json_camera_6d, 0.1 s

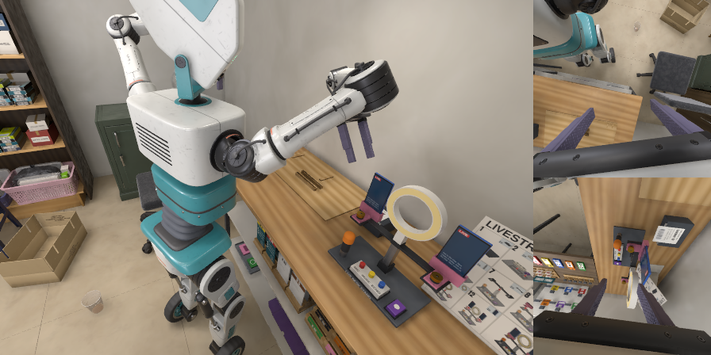R 297 -67 749, 25 97 -3, 89 -21 41, 70. L -245 -403 1013, -6 83 56, -75 -41 52, 128. Base. Camera 720, 6 -83 -56
{"right": {"position": [0.297, -0.067, 0.749], "rotation": [-0.392, 0.131, 0.910, 0.886, -0.211, 0.412], "gripper": 0.070}, "left": {"position": [-0.245, -0.403, 1.013], "rotation": [-0.655, 0.389, -0.648, -0.753, -0.405, 0.518], "gripper": 0.128}, "base": [0.000, 0.000, 0.000]}

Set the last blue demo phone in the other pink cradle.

{"right": {"position": [0.296, -0.066, 0.747], "rotation": [-0.392, 0.132, 0.911, 0.888, -0.204, 0.412], "gripper": 0.070}, "left": {"position": [-0.244, -0.403, 1.013], "rotation": [-0.655, 0.389, -0.648, -0.753, -0.406, 0.518], "gripper": 0.128}, "base": [0.000, 0.000, 0.000]}
